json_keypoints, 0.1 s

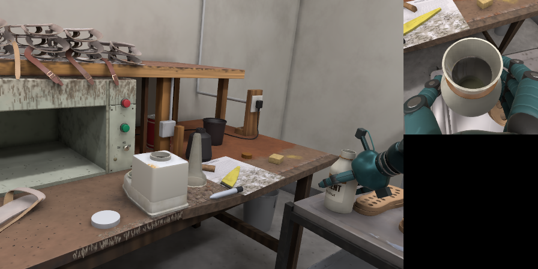R 630 -24 78, 73 30 -61, 40 -92 3, 90, tips 0 -55 144, 35 52 147, 12 53 147, -12 53 147, -35 53 147. Camera -178 375 383, 97 -1 -24, 1 -100 8
{"arm": {"points": [542.2, -60.8, 151.6, 607.6, 25.8, 76.4, 651.8, -74.8, 79.3], "thumb": [0.0, -55.3, 144.2], "index": [34.5, 52.5, 146.7], "middle": [11.5, 52.5, 146.6], "ring": [-11.5, 53.3, 146.5], "little": [-34.5, 53.5, 146.9]}}

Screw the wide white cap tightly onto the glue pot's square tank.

{"arm": {"points": [542.2, -60.8, 151.6, 607.6, 25.9, 76.5, 651.8, -74.9, 79.4], "thumb": [0.0, -55.3, 144.3], "index": [34.5, 52.9, 146.7], "middle": [11.5, 52.9, 146.5], "ring": [-11.5, 52.9, 146.5], "little": [-34.5, 53.1, 146.9]}}
